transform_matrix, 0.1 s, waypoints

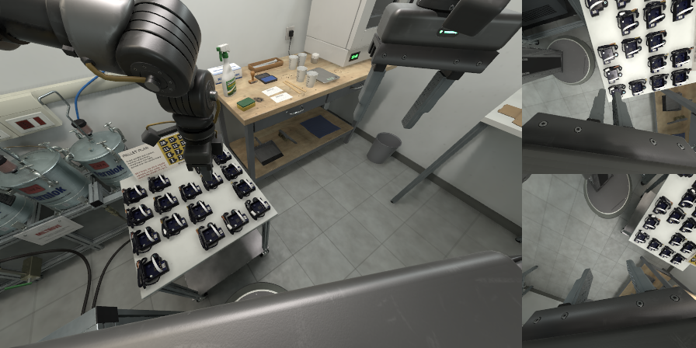R 330 -241 1309, 0 0 -100, 42 91 0, 62. L 426 74 1116, 1 8 -100, 100 -6 0, 14. Base. Head -10 51. Camera 125 -13 1463, 62 -10 -78, -17 -99 0
right matrix: -0.907 0.421 -0.003 0.330 0.421 0.907 0.000 -0.241 0.003 -0.001 -1.000 1.309; gripper: 0.062
left matrix: 0.058 0.998 0.007 0.426 0.995 -0.059 0.080 0.074 0.080 0.002 -0.997 1.116; gripper: 0.014
base: 0.000 0.000 0.000
head: -0.166 0.895

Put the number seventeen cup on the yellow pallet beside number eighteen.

right matrix: -0.905 0.425 0.002 0.330 0.425 0.905 -0.003 -0.240 -0.003 -0.002 -1.000 1.310
left matrix: 0.058 0.998 0.007 0.425 0.995 -0.058 0.079 0.076 0.079 0.003 -0.997 1.116
base: 0.000 0.000 -0.147
head: -0.183 0.889
